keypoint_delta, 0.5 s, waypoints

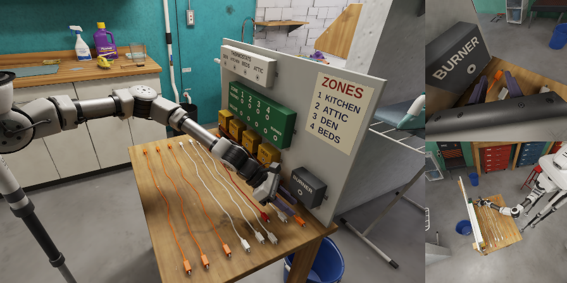R 236 527 488, 76 56 -32, -39 1 -92, 38. Base. Camera 585, 0 52 85, 100 0 0

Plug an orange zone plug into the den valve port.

R525554486511479497511480497 B500500500
